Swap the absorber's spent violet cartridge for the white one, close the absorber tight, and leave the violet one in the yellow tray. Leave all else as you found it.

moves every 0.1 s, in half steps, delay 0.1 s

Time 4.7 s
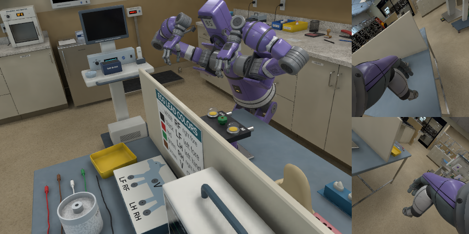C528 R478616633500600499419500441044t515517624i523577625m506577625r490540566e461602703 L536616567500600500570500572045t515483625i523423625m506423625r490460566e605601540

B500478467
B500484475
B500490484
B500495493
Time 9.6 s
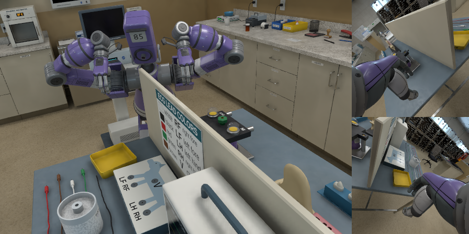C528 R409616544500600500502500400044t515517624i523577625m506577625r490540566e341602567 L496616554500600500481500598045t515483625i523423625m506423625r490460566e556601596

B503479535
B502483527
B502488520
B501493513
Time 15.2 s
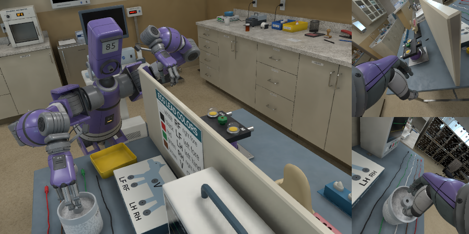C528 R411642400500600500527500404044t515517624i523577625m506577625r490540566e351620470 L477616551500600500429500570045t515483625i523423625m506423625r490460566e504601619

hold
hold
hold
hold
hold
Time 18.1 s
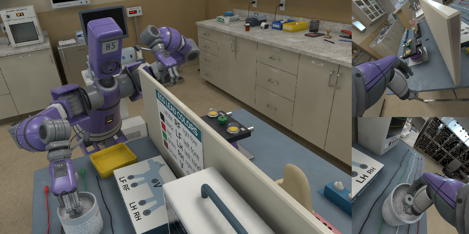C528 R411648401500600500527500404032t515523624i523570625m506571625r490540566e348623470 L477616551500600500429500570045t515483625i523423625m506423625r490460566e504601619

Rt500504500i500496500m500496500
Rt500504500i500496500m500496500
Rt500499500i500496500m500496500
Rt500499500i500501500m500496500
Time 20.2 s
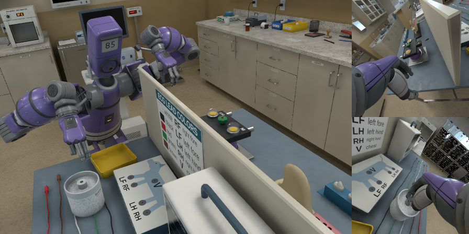C528 R410629442500600499542499409000t516545620i523557624m506555622r490542558e334617474 L477616551500600500429500570045t515483625i523423625m506423625r490460566e504600620

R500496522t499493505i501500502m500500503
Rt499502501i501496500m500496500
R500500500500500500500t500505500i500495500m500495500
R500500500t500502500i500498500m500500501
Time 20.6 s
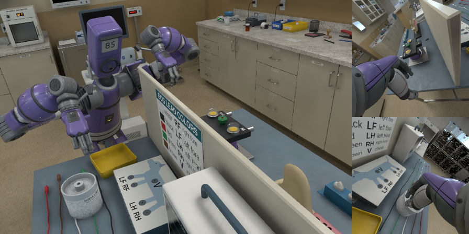C528 R410629445500600499543499410000t515540624i524555625m506554625r490540566e333617474 L477616551500600500429500570045t515483625i523423625m506423625r490460566e504600620

R497506492t500492500i500507500m500508500
R495514479t500485500i500514500m500514500
R490526461t500481500i500516500m500517500
R486536444t500484500i500515500m500516500
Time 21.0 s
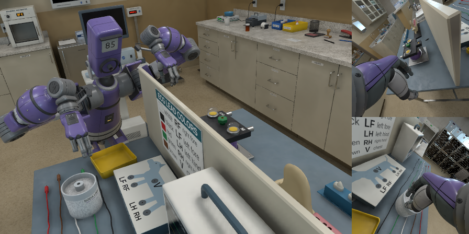C528 R410630442500600499543499410019t515530624i524564625m506564625r490540566e333618474 L477616551500600500429500570045t515483625i523423625m506423625r490460566e504600620

R483542437i500510500m500510500
R483542437500500500500t500495500
R486536444
R490526461500500500500
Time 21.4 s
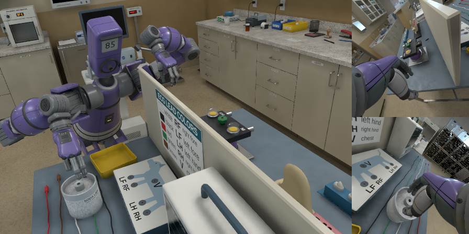C528 R406640428500600500543500410045t515517624i524577625m506577625r490540566e330622475 L477616551500600500429500570045t515483625i523423625m506423625r490460566e504600620

R492516479
R497504492500500500500
hold
hold
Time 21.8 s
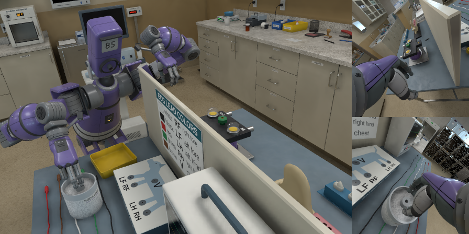C528 R405642425500600500543500410045t515517625i524577625m506577625r490540566e330623475 L477616551500600500429500570045t515483625i523423625m506423625r490460566e504600620

hold
R500514500t500506500i500496500m500496500
R499528498t500507500i500495500m500495500
R499532498i500495500m500495500
R500526500t500505500i500495500m500495500
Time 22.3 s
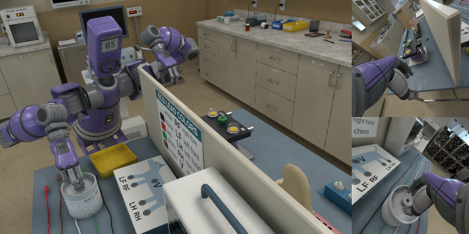C528 R404646424500600500543500410035t515522625i524573625m506573625r490540566e329625475 L477616551500600500429500570045t515483625i523423625m506423625r490460566e504600620

R501514502t500504500i500495500m500495500
R500506500t500504500i500495500m500495500
R500500500t500505500i500494500m500495500
Rt500505500i500494500m500494500
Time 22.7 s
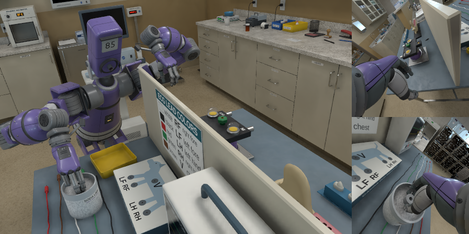C528 R405648425500600500543500410025t515527625i524567626m506567626r490540566e329625475 L477616551500600500429500570045t515483625i523423625m506423625r490460566e504600620

Rt500505499i499497499m500497499
Rt501514496i499493498m500494497r500500498
Rt502523492i498490496m499490495r500500497
Rt503524491i498488496m499489495r500500497
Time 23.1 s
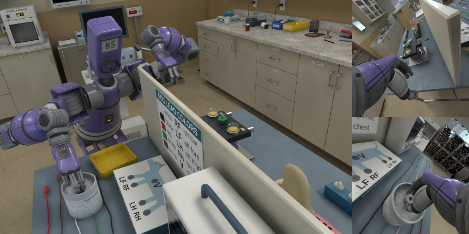C528 R405648425500600500543500410022t515529624i524566626m506566625r490540564e329625475 L477616551500600500429500570045t515483625i523423625m506423625r490460566e504600620

Rt503525491i498486496m500487495r500500497
R500496500r500500497
R501480504t503524492
R502460513500498500500r500501497
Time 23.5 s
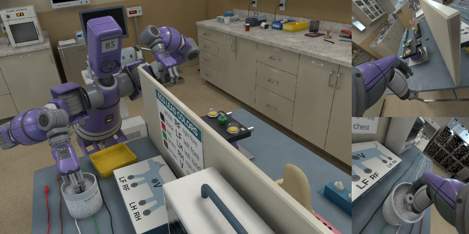C528 R404648425500600500543500410021t515529624i524565626m507565625r490540560e329625475 L477616551500600500429500570045t515483625i523423625m506423625r490460566e504600620

R504442541500496500500
R506434571500494500500
R507438590500492500500t503525491i498487496m499488495r500501498
R507450598500492500500e490478507
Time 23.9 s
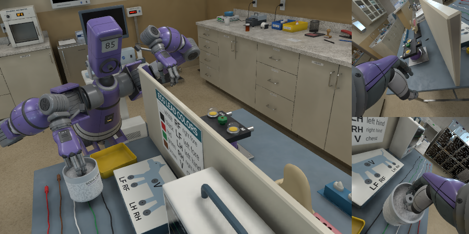C528 R406636438500600500547500412021t515529624i524565626m507565625r490542558e329622476 L477616551500600500429500570045t515483625i523423625m506423625r490460566e504600620

R507458602500494500500
R507460605500494500500r500501499
R507460605503492501500
R507460605503492501500
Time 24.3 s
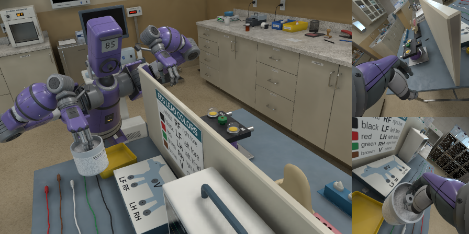C528 R407629457500600499551499414021t515529624i524565626m507565625r490543556e328618476 L477616551500600500429500570045t515483625i523423625m506423625r490460566e504600620

R507460605501492502500
R509460604500494500500
R507460602502494499500e536452502
R507462598503494501500e534450503
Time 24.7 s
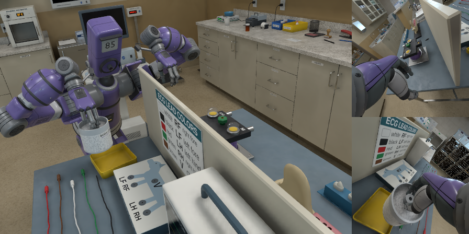C528 R409621479500600499555499417021t515529624i524565626m507565625r490543556e333612476 L477616551500600500429500570045t515483625i523423625m506423625r490460566e504600620

R506468579501494502500
R504476555501496502500
R503486529
hold
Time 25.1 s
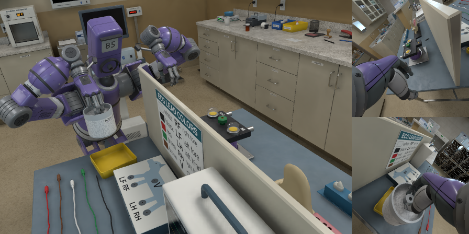C528 R410616494500600500558500418021t515529624i524565626m507565625r490543556e341602476 L477616551500600500429500570045t515483625i523423625m506423625r490460566e504600620

hold
hold
hold
B499502498
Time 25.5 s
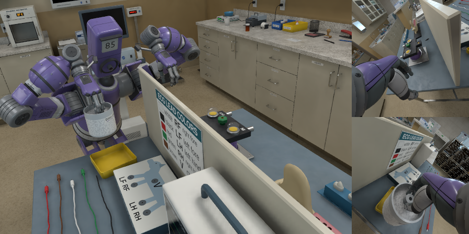C528 R410616494500600500558500418021t515529624i524565626m507565625r490543556e341602476 L477616551500600500429500570045t515483625i523423625m506423625r490460566e504600620

B499505495
B498508492
B498510489
B497513487
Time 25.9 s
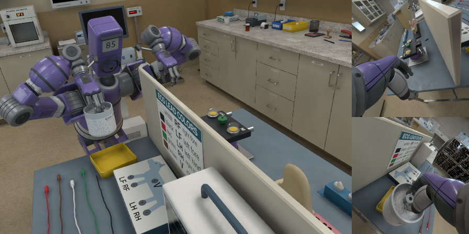C528 R410616496500600500556501417021t515529624i524565626m507565625r490543556e340602480 L477616552500600500431500572045t515483625i523423625m506423625r490460566e507600620

B497515484
B496517482
B496520480
B495522477
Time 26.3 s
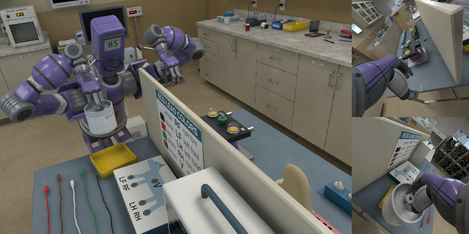C528 R409616501500600500552501414021t515529624i524565626m507565625r490543556e339602488 L479616552500600500434500576045t515483625i523423625m506423625r490460566e512600619

B495524475
B494526473
B494528471
B494529469
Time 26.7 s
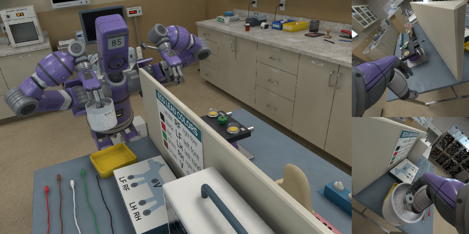C528 R408616508500600500544500410021t515529624i524565626m507565625r490543556e337602501 L483616554500600500441500581045t515483625i523423625m506423625r490460566e521600617

B494531468
B493533466
B493535464
B493537462
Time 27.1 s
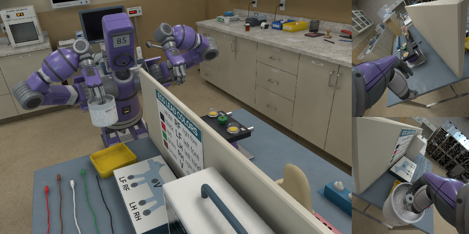C528 R408616517500600500535500406021t515529624i524565626m507565625r490543556e337602518 L487616555500600500449500586045t515483625i523423625m506423625r490460566e532600614

B493537462
B492538460
B492539459
Rt504525491i497486495 B492540458
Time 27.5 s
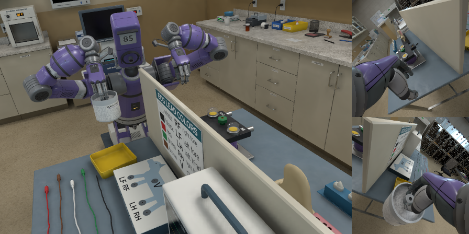C528 R409616527500600500524500403021t515529624i524565626m507565625r490543556e339602536 L492616556500600500460500592045t515483625i523423625m506423625r490460566e543600609

B492541457
B492541458
B492540458
B492541458
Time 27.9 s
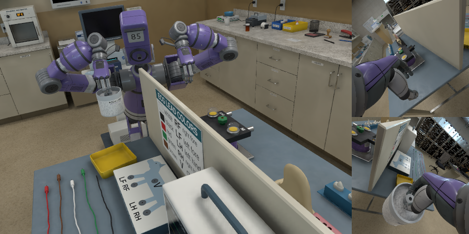C528 R412616538500600500511500401021t516529624i523565626m506565625r490543556e343602556 L498616556500600500472500596045t515483625i523423625m506423625r490460566e555600603

B492541457
B492540458
B492540458
B492539460
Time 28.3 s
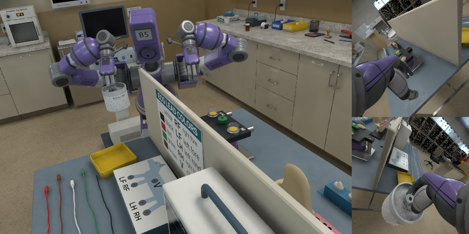C528 R416616549500600500499500400021t516529624i523565626m506564625r490543556e350602575 L504616555500600500484500599045t515483625i523423625m506423625r490460566e566600594

B492539460
B493537462
B493536462
B493535463
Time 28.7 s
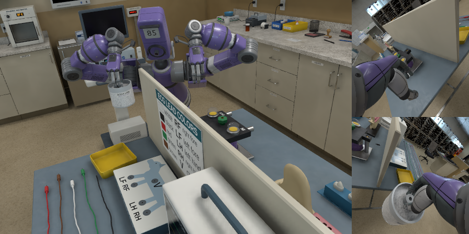C528 R421616558500600500487500401021t516529624i523565626m506564625r490543556e358602592 L509616554500600500496500600045t515483625i523423625m506423625r490460566e576600585

Rt502525491i499486496m499489496 B493534465
B493532467
B494531468
B494529469
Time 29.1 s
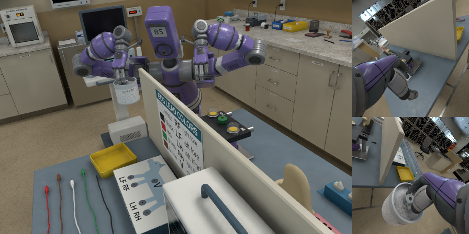C528 R426616565500600500477500403021t516529624i525565626m505564626r490543556e367602606 L513616553500600500506500600045t515483625i523423625m506423625r490460566e583600577

B494526472
B495525475
B495523476
B496520479
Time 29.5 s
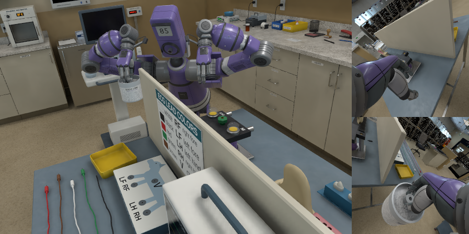C528 R431616571500600500469500405021t516529624i525565626m505564626r490543556e375602616 L516616551500600500514500599045t515483625i523423625m506423625r490460566e588600570

B496518481
B496516483
B497514486
B498511489
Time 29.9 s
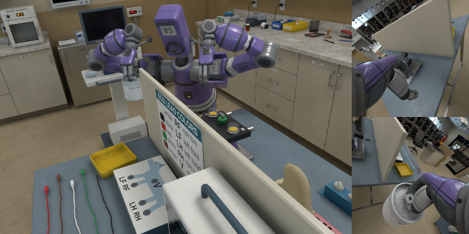C528 R434616574500600500464500407021t516529624i525565626m505564626r490543556e381602622 L518616550500600500519500598045t515483625i523423625m506423625r490460566e590600565

Rt501524491i497486495 B498509491
B498506494
B499503496
B500502498
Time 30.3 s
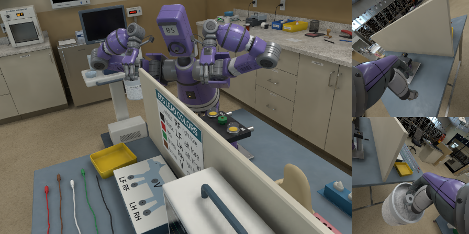C528 R435616575500600500462500407021t515529624i524565626m505564626r490543556e383602624 L519616550500600500521500598045t515483625i523423625m506423625r490460566e592600563

B498503497
B496507495
B493512491
B490517488
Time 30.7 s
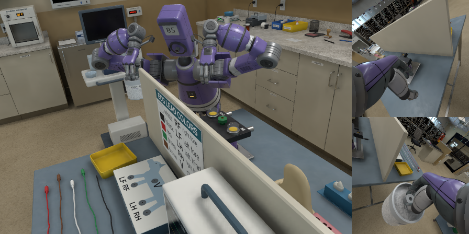C528 R437616577500600501461501408021t515529624i524565626m505564626r490543556e386602627 L520616550500600500523500597045t515483625i523423625m506423625r490460566e593600562

B487522485
B486525482
B484528479
B482531477
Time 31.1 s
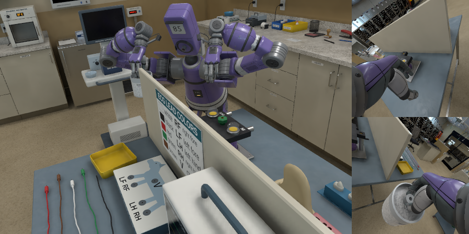C528 R445616583500600501456501410021t515529624i524565626m505564626r490543556e396602636 L526616552500600500528500596045t515483625i523423625m506423625r490460566e600600560

B481534476
B480535474
B480537473
B479539472
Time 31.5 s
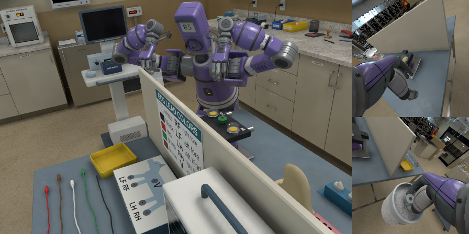C528 R457616592500600500449501414021t515529624i524565626m505564626r490543556e412602647 L536616554500600500535500594045t515483625i523423625m506423625r490460566e610600557

B478539472
B478539471
B479537473
B480536473
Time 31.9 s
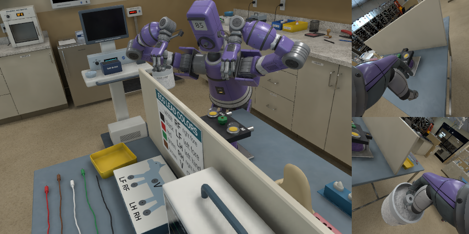C528 R471616600500600500442500418021t514529624i524565626m505564626r490543556e431602659 L546616556500600500543500590045t515483625i523423625m506423625r490460566e620600552

B481535475
B482532477
B484528479
B486525481
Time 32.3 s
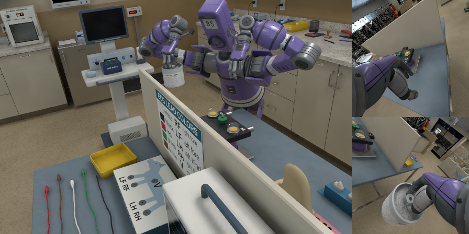C528 R483615605500600500436500423021t514529624i524565626m505564626r490543556e447602667 L555616556500600500549500587045t515483625i523423625m506423625r490460566e628600547

B487522484
B489518487
B492514490
B495509493
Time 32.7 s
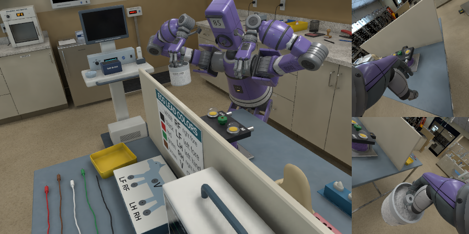C528 R490615609500600500433500426021t514529624i524565626m505564626r490543556e457602672 L561616556500600500553500585045t515483625i523423625m506423625r490460566e633600544

hold
B499501499
B500502499
B500505498
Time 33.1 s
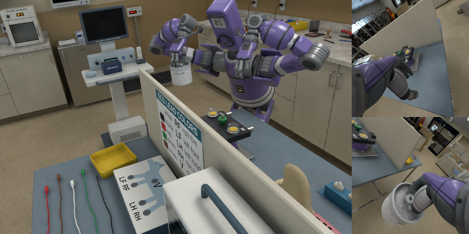C528 R491616609500600500433500426021t514529624i524565626m505564626r490543556e459602673 L561616556500600500554500584045t515483625i523423625m506423625r490460566e634600544

B500508496
B500510495
B500512494
B500514493
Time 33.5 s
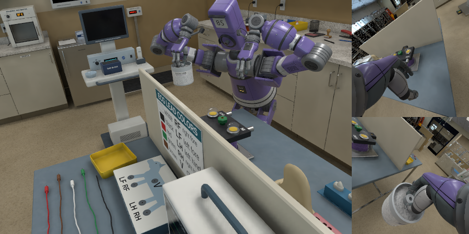C528 R493616608500600500432500427021t514529624i524565626m505564626r490543556e462602672 L563616554500600500555500584045t515483625i523423625m506423625r490460566e635600540

B500516491
B500518490
B500520489
B500523488
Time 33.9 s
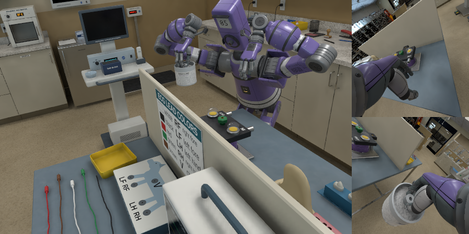C528 R498616606500600500430500429021t514529624i524565626m505564626r490543556e469602671 L566616550500600500557500582045t515483625i523423625m506423625r490460566e638600534

B500525487
B500526487
B500528485
B500529485
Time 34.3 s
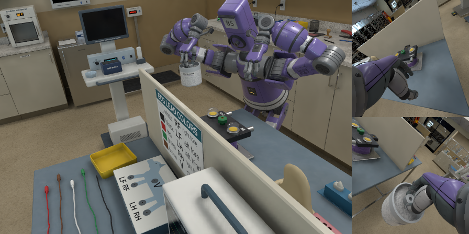C528 R505616602500600500427500432021t514529624i524565626m505564626r490543556e478602668 L570616544500600500560500580045t515483625i523423625m506423625r490460566e642600525

B500532483
B500533483
B500535482
B500536482
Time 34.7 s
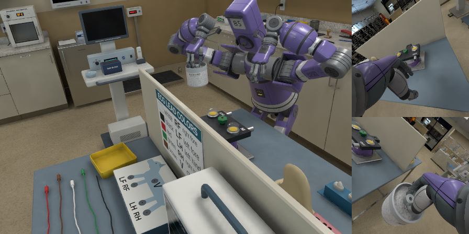C528 R512616598500600500424500435021t514529624i524565626m505564626r490543556e487602666 L575616537500600500564500577045t515483625i523423625m506423625r490460566e645600517

B500537481
B500537480
B501539479
B501538480
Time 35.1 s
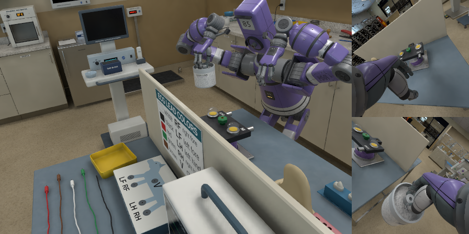C528 R523616592500600500420500440021t514529624i524565626m505564626r490543556e504602661 L581616527500600500569500572045t515483625i523423625m506423625r490460566e650600500

B500539480
B500540479
B500541478
B501541479
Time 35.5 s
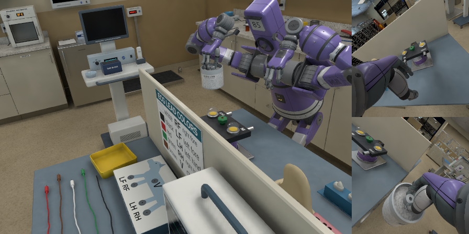C528 R533616585500600500416500446021t514529624i524565626m505564626r490543556e518602655 L587616516500600500573500568045t515483625i523423625m506423625r490460566e654600486

B501541479
B501541479
B500540479
B500540479
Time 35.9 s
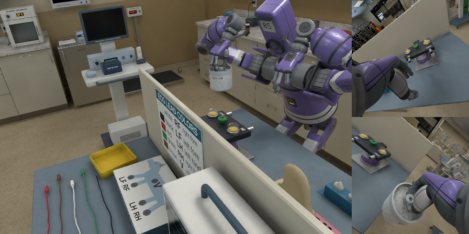C528 R542616578500600500413500451021t514529624i524565626m505564626r490543556e531602648 L591616505500600500577500563045t515483625i523423625m506423625r490460566e657600471

B500540479
B500539479
Rt503524492i498485495m501489495 B500538480
B501537480
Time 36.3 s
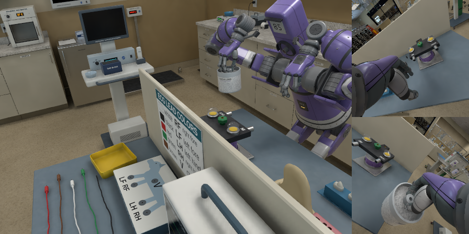C528 R550616570500600500410500457021t514529624i524565626m506564626r490543556e544602641 L595616495500600500581500558045t515483625i523423625m506423625r490460566e658600456

B501536481
B500535482
B500533483
B500532483
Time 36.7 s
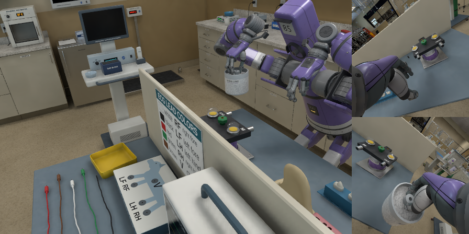C528 R558616562500600500408500462021t515529624i524565625m507564626r490543556e555602634 L598616485500600500584500554045t515483625i523423625m506423625r490460566e659600443

B500531484
B500529485
B500527486
B500525486
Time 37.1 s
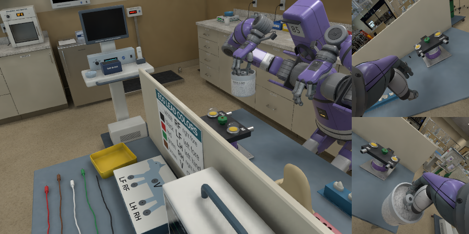C528 R563616556500600500406500466021t515529624i524564625m507564626r490543556e564602627 L600616476500600500587500550045t515483625i523423625m506423625r490460566e659600432

B500524487
B500522489
Rt504525492 B500521490
B500518491
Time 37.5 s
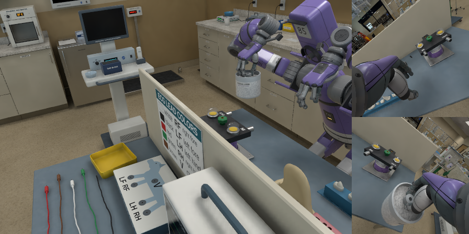C528 R567616551500600500405500469021t515529625i524564625m507564625r490543556e571602622 L602616470500600500589500547045t515483625i523423625m506423625r490460566e659600423

B500515492
B500513493
B500511494
B500509495
